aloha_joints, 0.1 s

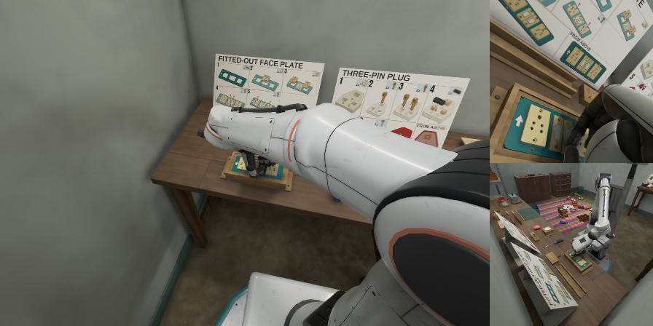R joints -42 2 119 -62 72 63, 472 206 44, -12 -18 -98, 92 -40 -4, 0, tips 23 56 155, 26 75 157, 9 62 98, -14 58 87, -30 56 79. Torso joints 342. Base. Camera 17 173 606, 65 13 -75, 20 -98 0
[-0.740, 0.027, 2.078, -1.088, 1.263, 1.105, 0.00, 0.023, 0.056, 0.155, 0.026, 0.075, 0.157, 0.009, 0.062, 0.098, -0.014, 0.058, 0.087, -0.030, 0.056, 0.079, 0.342, 0.000, 0.000, 0.000]

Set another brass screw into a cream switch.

[-0.726, -0.031, 2.145, -1.063, 1.154, 1.194, 0.00, 0.024, 0.059, 0.153, 0.026, 0.073, 0.156, 0.009, 0.062, 0.097, -0.014, 0.058, 0.087, -0.029, 0.056, 0.079, 0.342, 0.000, 0.000, 0.000]
